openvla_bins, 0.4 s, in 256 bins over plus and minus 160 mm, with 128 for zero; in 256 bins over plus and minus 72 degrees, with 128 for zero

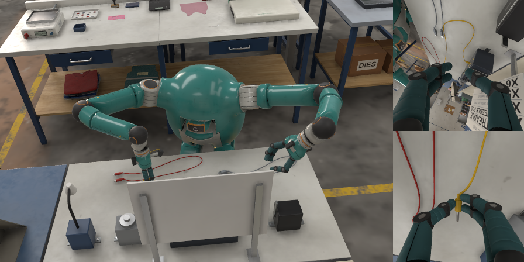R -204 197 1556, 6 77 63, 42 56 -72, 7, tips 0 -13 145, 12 11 147, -12 12 147. L 270 115 1344, -59 53 61, 22 83 -51, 24, tips 0 21 145, 12 -20 146, -12 -20 146. Base. Camera 1207, -5 -77 -64

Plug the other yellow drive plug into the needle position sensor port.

109 139 116 125 88 95 0 128 131 126 128 126 127 128 126 127 128 128 128 128 128 128 49 128 128 128 128 128 128 128 128 128 128 128 128
